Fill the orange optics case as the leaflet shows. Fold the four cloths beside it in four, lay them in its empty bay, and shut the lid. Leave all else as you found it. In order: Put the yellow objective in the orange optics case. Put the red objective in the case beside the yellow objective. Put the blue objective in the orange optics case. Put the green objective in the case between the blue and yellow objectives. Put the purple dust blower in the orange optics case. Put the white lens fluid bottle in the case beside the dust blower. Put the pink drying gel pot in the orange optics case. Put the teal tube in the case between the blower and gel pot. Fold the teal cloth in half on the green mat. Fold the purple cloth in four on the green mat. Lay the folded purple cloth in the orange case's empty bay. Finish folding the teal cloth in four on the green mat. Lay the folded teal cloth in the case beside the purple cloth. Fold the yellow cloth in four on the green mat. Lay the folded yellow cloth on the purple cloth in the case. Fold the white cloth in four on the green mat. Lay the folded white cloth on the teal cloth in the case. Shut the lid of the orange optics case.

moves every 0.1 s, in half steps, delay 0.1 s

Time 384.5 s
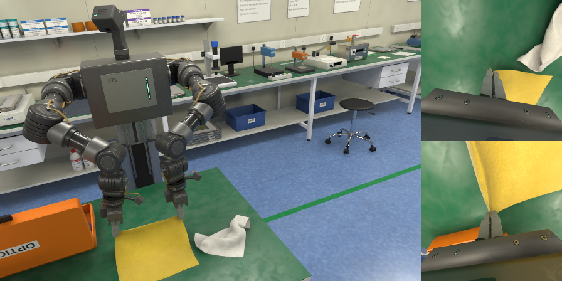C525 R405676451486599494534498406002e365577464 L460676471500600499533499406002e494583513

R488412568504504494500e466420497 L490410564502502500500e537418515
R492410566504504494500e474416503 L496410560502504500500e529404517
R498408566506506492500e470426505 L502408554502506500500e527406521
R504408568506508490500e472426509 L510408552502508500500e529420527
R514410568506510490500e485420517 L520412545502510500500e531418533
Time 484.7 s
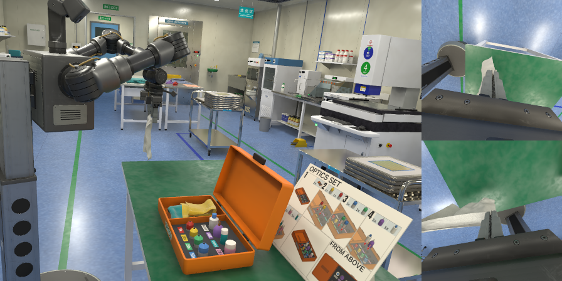C515 R442593648500600501525501403002e466505593 L429595698500600500597500524003e373503713

hold
hold
hold
R500500500500500500500 L500500500500500500500 B500500500
hold
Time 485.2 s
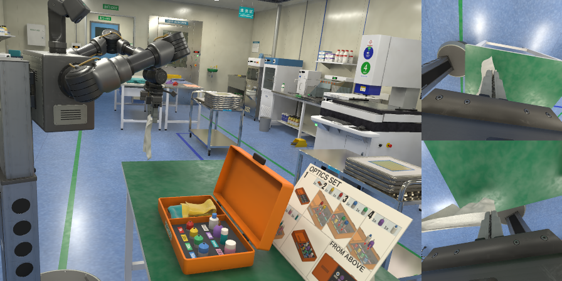C515 R442593648500600501525501403002e466505594 L429595699500600500597500525003e373503713

hold
hold
hold
hold
hold
hold
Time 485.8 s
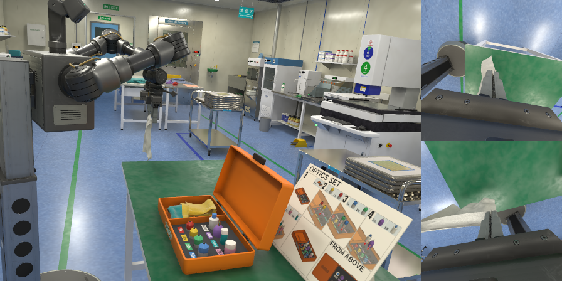C515 R442593648500600501525501403002e466505594 L429595699500600499597500525003e373504713

hold
hold
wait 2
R504502502 L502502502
R508504503 L507504505
R517510508500498500500 L513508511
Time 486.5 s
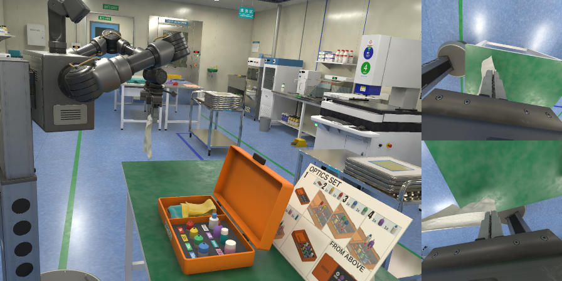C515 R443593648500600501525501403002e466505594 L430596699500600499597500525003e373504713

R526514515 L520512514500498500500
R532518518498498500500 L524516517
R537518520 L526518519502498500500
R537518520500498500500 L526518519502498500500
R535520520 L526516517500496500500
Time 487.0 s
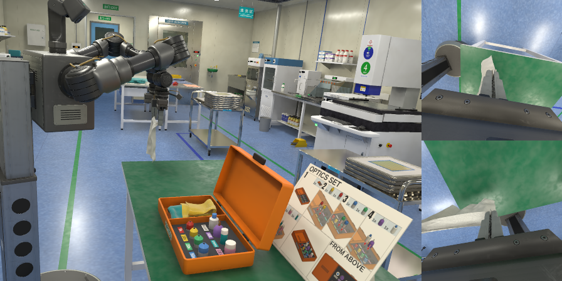C515 R449597652500600500526500404002e466508596 L435599702500600499597500526003e377507712

R535520520500498498500 L526516517
R535518520500496498500 L526516517502498500500
R537518522 L526518519502498500500
R537520522500498500500 L526518519
R535520520500498500500 L526516517500498500500
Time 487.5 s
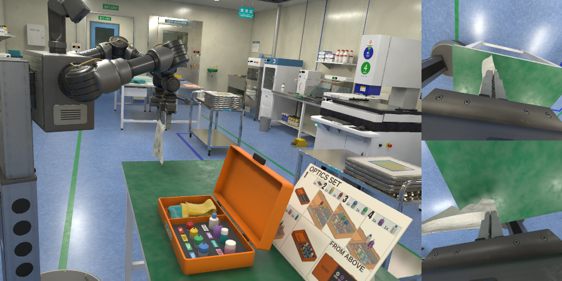C515 R458601657500600500529500404002e465513599 L441603706500600500596500528003e383512708

R533520520 L524518517
R526526515500498498500 L516526512502498500500
R511534509 L505532507502498498500
R492534501 L488534499e492528519
R475528495 L475528495
